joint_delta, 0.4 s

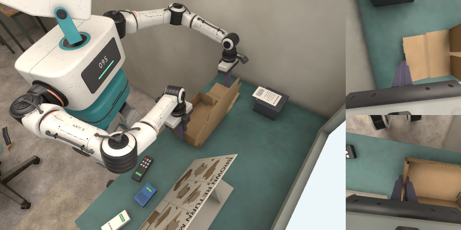R joints 89 9 -105 95 -99 77 -73, 425 3 36, 11 -5 -99, 32 95 -1, 9. L joints 73 54 -83 73 86 -74 -1, 550 380 18, 10 -9 -99, -33 -94 5, 0. Torso joints 337. Base. Camera 590 -420 826, -25 53 -81, 94 34 -7

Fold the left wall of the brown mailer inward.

R499497500495503502497491 L532510538515560429493525
